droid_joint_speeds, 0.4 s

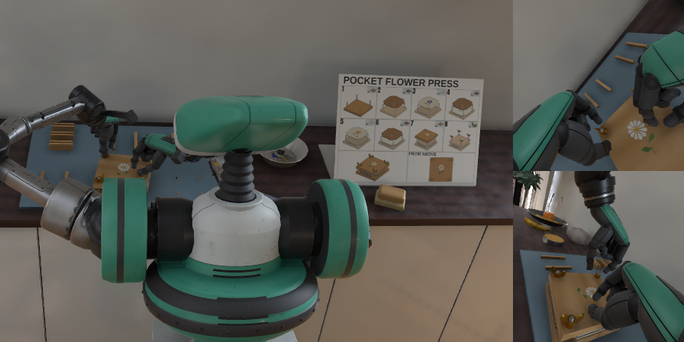R joints 39 -13 -26 100 -152 68 172, 544 161 71, 9 49 -87, 66 62 42, 0, tips 16 37 124, 16 58 125, 6 44 75, -10 40 66, -22 39 59. L joints 133 62 -120 106 84 -48 27, 599 237 89, 0 1 -100, -94 33 1, 16, tips 15 -25 125, 15 -69 126, 6 -43 74, -10 -40 66, -21 -39 59. Torso joints 129. Base. Camera -918 218 1184, 78 -19 -60, -15 -98 12

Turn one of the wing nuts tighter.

[0.00, 0.00, 0.00, 0.00, 0.00, 0.00, 0.00, 0.82, -0.003, -0.002, 0.000, 0.000, 0.000, 0.000, 0.000, 0.000, 0.000, 0.000, 0.000, 0.000, 0.000, 0.000, 0.000, 0.00, 0.02, -0.10, 0.10, -0.12, 0.08, 0.13, 0.82, 0.000, 0.000, 0.000, 0.000, 0.000, 0.000, 0.000, 0.000, 0.000, 0.000, 0.000, 0.000, 0.000, 0.000, 0.000, 0.001, 0.000, 0.000, 0.000]
